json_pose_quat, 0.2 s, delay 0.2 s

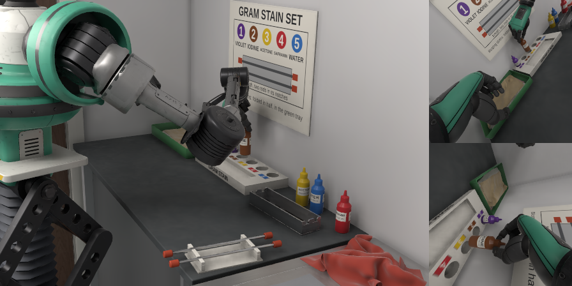R 606 -124 981, 54 -19 -82, 33 94 -1, 6, tips 15 32 124, 17 59 126, 7 45 63, -10 42 56, -22 42 51. L 517 211 1016, 16 -18 -97, -67 70 -24, 34, tips 15 -23 124, 21 -72 125, 4 -72 125, -13 -72 122, -27 -74 109. Base. Camera -574 -1107 1422, 70 65 -31, 69 -73 1
{"right": {"position": [0.606, -0.124, 0.981], "rotation": [0.294, 0.158, 0.941, -0.052], "gripper": 0.006, "thumb": [0.015, 0.032, 0.124], "index": [0.017, 0.059, 0.126], "middle": [0.007, 0.045, 0.063], "ring": [-0.010, 0.042, 0.056], "little": [-0.022, 0.042, 0.051]}, "left": {"position": [0.517, 0.211, 1.016], "rotation": [0.043, -0.372, 0.920, -0.114], "gripper": 0.034, "thumb": [0.015, -0.023, 0.124], "index": [0.021, -0.072, 0.125], "middle": [0.004, -0.072, 0.125], "ring": [-0.013, -0.072, 0.122], "little": [-0.027, -0.074, 0.109]}, "base": [0.000, 0.000, 0.000]}

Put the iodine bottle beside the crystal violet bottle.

{"right": {"position": [0.626, -0.093, 0.975], "rotation": [0.296, 0.158, 0.941, -0.051], "gripper": 0.000, "thumb": [0.018, 0.047, 0.120], "index": [0.018, 0.045, 0.121], "ring": [-0.010, 0.043, 0.055], "little": [-0.021, 0.041, 0.051]}}
